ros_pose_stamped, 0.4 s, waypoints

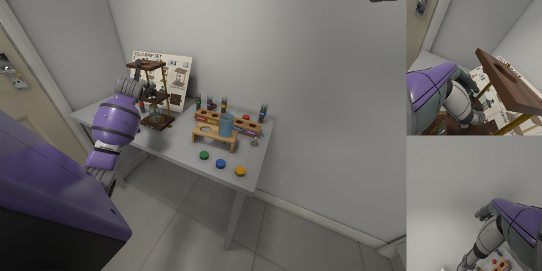R 443 93 484, 44 89 -14, 89 -43 15, 96, tips 15 -12 123, 21 106 124, 4 106 125, -13 107 122. L 517 687 201, 88 28 -38, 30 -95 1, 40, tips 14 -15 124, 24 -69 126, 6 -70 126, -10 -42 56. Base. Camera 180 57 449, 58 52 -63, 66 -75 0
right_pose: {position: {x: 0.4429, y: 0.0933, z: 0.4841}, orientation: {x: -0.610, y: -0.443, z: -0.584, w: 0.302}}
right_gripper: {position: 0.0960}
right_thumb: {thumb_x: 0.0150, thumb_y: -0.0120, thumb_z: 0.1231}
right_index: {index_x: 0.0211, index_y: 0.1056, index_z: 0.1242}
right_middle: {middle_x: 0.0040, middle_y: 0.1063, middle_z: 0.1253}
right_ring: {ring_x: -0.0125, ring_y: 0.1067, ring_z: 0.1216}
left_pose: {position: {x: 0.5171, y: 0.6874, z: 0.2008}, orientation: {x: -0.822, y: -0.128, z: -0.549, w: 0.082}}
left_gripper: {position: 0.0399}
left_thumb: {thumb_x: 0.0145, thumb_y: -0.0148, thumb_z: 0.1243}
left_index: {index_x: 0.0237, index_y: -0.0690, index_z: 0.1256}
left_middle: {middle_x: 0.0063, middle_y: -0.0704, middle_z: 0.1255}
left_ring: {ring_x: -0.0100, ring_y: -0.0421, ring_z: 0.0561}
base: {forward: 0.0000, left: 0.0000, turn_left: 0.000}

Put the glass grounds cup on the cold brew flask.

right_pose: {position: {x: 0.4430, y: 0.0931, z: 0.4840}, orientation: {x: -0.610, y: -0.442, z: -0.584, w: 0.302}}
left_pose: {position: {x: 0.5176, y: 0.6875, z: 0.1800}, orientation: {x: -0.822, y: -0.129, z: -0.549, w: 0.081}}
left_gripper: {position: 0.0249}
left_thumb: {thumb_x: 0.0161, thumb_y: -0.0334, thumb_z: 0.1214}
left_index: {index_x: 0.0229, index_y: -0.0593, index_z: 0.1226}
left_middle: {middle_x: 0.0060, middle_y: -0.0615, middle_z: 0.1230}
left_ring: {ring_x: -0.0100, ring_y: -0.0421, ring_z: 0.0560}
